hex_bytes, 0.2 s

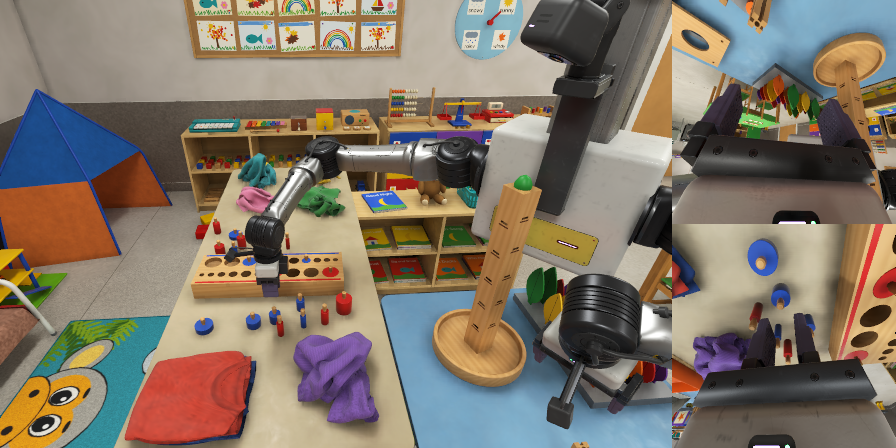R -169 640 743, 0 100 0, -3 0 100, 26. L 361 467 353, 32 91 24, -60 0 80, 94. Base. Camera 754, 0 51 86, 100 0 0

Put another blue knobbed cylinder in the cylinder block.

8007D18888008007F2B98800800800800800800000800800800
